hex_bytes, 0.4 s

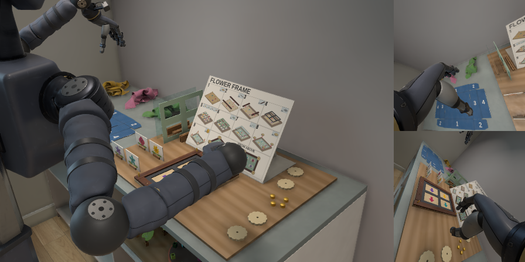R 25 541 834, 6 91 40, -25 -38 89, 48, tips 15 15 125, 23 78 126, 6 78 125, -10 40 66, -21 39 60. L -353 318 1439, 0 100 0, -54 0 -84, 96, tips 15 12 123, 21 -106 124, 4 -106 125, -13 -107 122, -28 -104 102. Base. Camera 748, -2 44 90, 100 5 0

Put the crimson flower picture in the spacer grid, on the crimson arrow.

8008008008008008007EC800800800800800800800800800800800800800800800800800800800800800000800800800800800800800800800800800800800800800800800571
